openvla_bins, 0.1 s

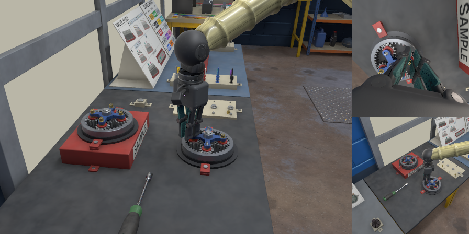R 38 37 861, 0 88 47, -68 -35 64, 9. Base. Camera 509, 0 -88 -47

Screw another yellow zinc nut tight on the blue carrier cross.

128 127 130 127 164 148 0 128 128 128
